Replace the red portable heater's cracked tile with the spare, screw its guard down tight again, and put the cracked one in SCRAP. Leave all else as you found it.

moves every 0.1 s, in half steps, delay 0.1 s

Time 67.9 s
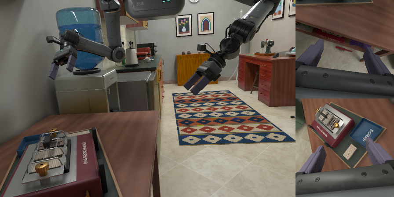C514 R405523469495567426410529532094e450509573 L537546447426567492492503600094e635464499

hold
B500500502
B500499508
B499499515
B499498523
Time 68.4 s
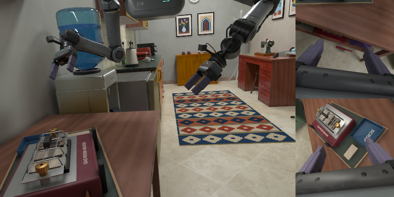C514 R406523467496567426409529531094e449509572 L538546447427567491491503600094e636464501

B499497531
B499497538
B499497545
B499496551
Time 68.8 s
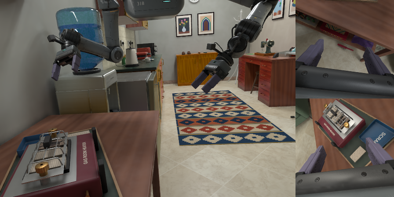C514 R415523457504567426407529521094e448509567 L548546451428567484481503598094e640464513

B498495557
B498495562
B498494567
B498494571
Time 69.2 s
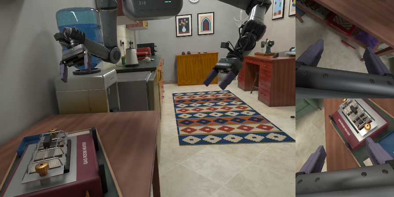C514 R436523440519567428404529501094e445509553 L568546461433567469461503592094e645464543

B498494575
B498493578
B498493580
B498493580
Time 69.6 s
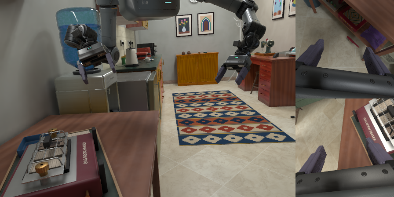C514 R460523427533567434406529482094e446509541 L585546475441567456443503582094e643464567

B498493581
B498493582
B498494581
B498494580
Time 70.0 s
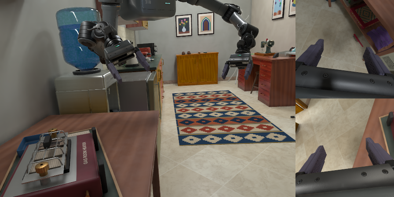C514 R492523419549567444413529459094e449509526 L601546497453567443424503565094e635464600

B498493577
B498493574
B498494570
B498495566
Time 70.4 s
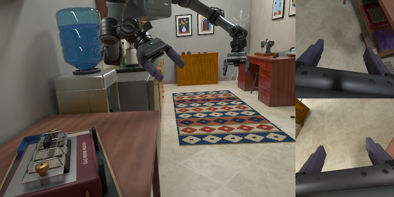C514 R526523419562567459427528438094e459509510 L611546522470567432410503543094e614464634

B499495561
B499495556
B499496550
B498497543
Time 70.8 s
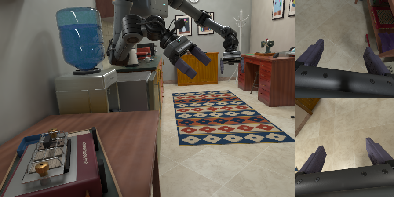C514 R546523424567567469438528427094e465509503 L614546539481567428404503528094e602464648

B499497536
B499497530
B499498523
B499499515
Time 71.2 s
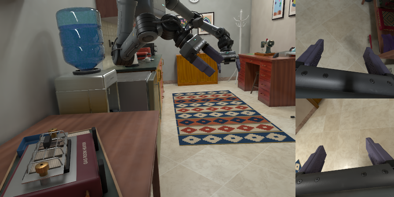C514 R560523429571567477446528420094e471509498 L615546551489567427402503517094e588464660

B500500507
hold
hold
hold
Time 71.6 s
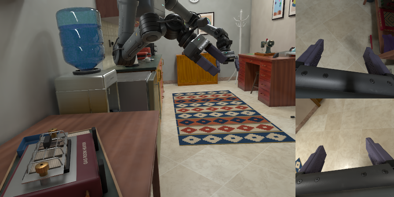C514 R562523430571567477448529420094e472509498 L615546552490567427401503516094e586464661

hold
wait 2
R504498499
R510494500502502498500e498500492
R518488500505502493500e493498487
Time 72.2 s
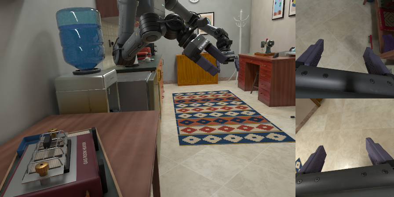C514 R562523430571567477447529420094e472509497 L615546552490567427401503516094e586464661

R527482501506504491500e492498481
R535478501508504488500e491498475
R544474505511504485500e490498469
R549470508513506483500e486496464
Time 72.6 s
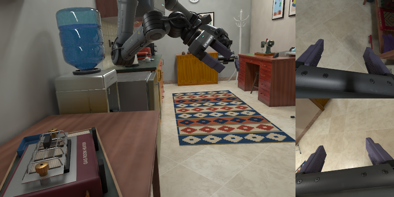C514 R569519430575562479448537423094e470509491 L615546552490567427401503516094e586464661

R554466513517506482500e485494458
R557464521520504479500e484490452
R561466528522504479500e482488451
R561470536526504478500e480486445
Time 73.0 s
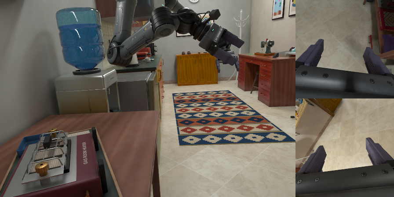C514 R580512433582555483451552430094e467508484 L615546552490567427401503516094e586464661

R558472545530504479500e480480441
R556478552535504481500e481476437
R549486559539502482500e480470435
R540496565542500485500e480466431
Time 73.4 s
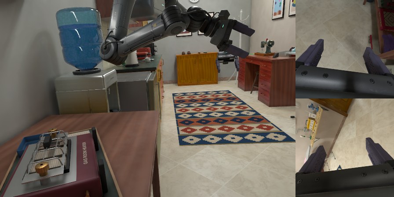C514 R594506444590544493459576450094e463502467 L615546552490567427401503516094e586464661

R531504569546502486500e481460428
R519516572549502490500e481456428
R502524571550502494500e483450428
R489530566553502497500e485442428
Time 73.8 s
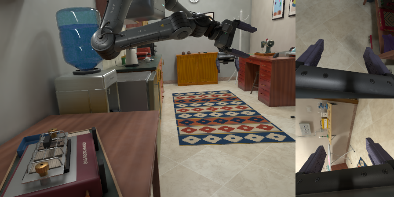C514 R600508460593536506465592481094e459492451 L615546552490567427401503516094e586464661

R474536561553502499500e487436429
R460540553554502503500e488430431
R443544549558502506500e491426435
R423548542562504512500e491420437
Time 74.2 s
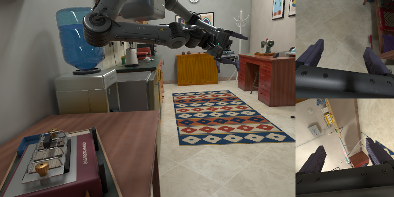C514 R594515471593533517465592515094e457481439 L615546552490567427401503516094e586464661

R401556535563508518500e492416442
R381558527566514523500e494418452
R363560520565520529500e494422460
R349556513562524532500e495428468
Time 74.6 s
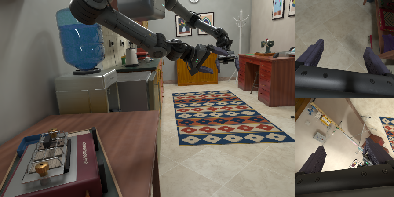C514 R573527479590534527457569558094e455463427 L615546552490567427401503516094e586464661

R343548502560528533500e499432474
R339534492556530533500e501434477
R339520482550532535500e504436481
R341506474544534534500e510438481
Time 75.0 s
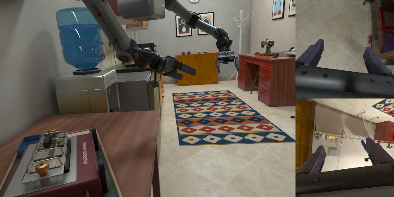C514 R534537479585546526462518591094e455444419 L615546552490567427401503516094e586464661

R343494463536536533500
R347490452526536536500
R345494442514532538500
R339502431498526541500
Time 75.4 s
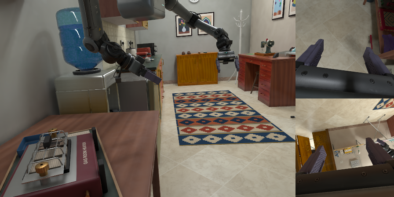C514 R503536471578560519484490598094e458433417 L615546552490567427401503516094e586464661

R326512418482516549500
R311516406467506556500e509468496 Le500502500
R314510402459498558500
R334502408460490553500
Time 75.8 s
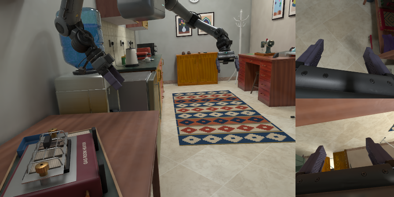C514 R465537453553585501500499600094e462425415 L615546552490567427401503516094e586464661

R355496420463486550500
R379490427468484543500
R397486436473484538500
R413484445476486534500
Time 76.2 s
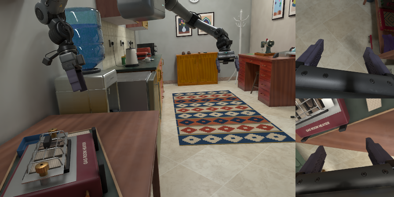C514 R430535432518596477484526595094e463422415 L615546552490567427401503516094e586464661

R428484456479488529500
R446486464484490524500
R462488473489492517500
R474490481492496510500
